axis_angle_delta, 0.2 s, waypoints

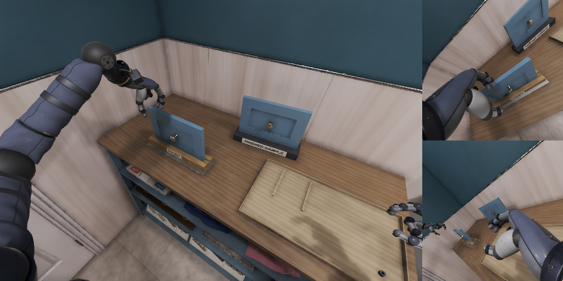R 409 -322 261, 13 97 -19, 99 -11 12, 36, tips 15 21 124, 23 72 126, 6 72 125, -10 40 66, -22 39 60. L 594 369 309, 0 2 -100, -95 30 1, 50, tips 15 -14 125, 24 -79 126, 7 -79 126, -10 -41 66, -22 -39 59. Base. Head 16 43. Camera 129 23 667, 70 20 -68, 28 -96 0

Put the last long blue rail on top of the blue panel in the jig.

right position: 0.1 0.0 0.0; gripper: 3.6; thumb: 0.0 0.0 0.0; index: 0.0 0.0 0.0; middle: 0.0 0.0 0.0; ring: 0.0 0.0 0.0; little: 0.0 0.0 -0.1
left position: -0.6 0.1 0.3; rotation: -0.29 0.95 -0.09 0.5; gripper: 5.0; thumb: 0.0 0.0 0.0; index: 0.0 0.0 0.0; middle: 0.0 0.0 0.0; ring: 0.0 0.0 0.0; little: 0.0 0.0 0.0
base: 0.0 0.0 0.0
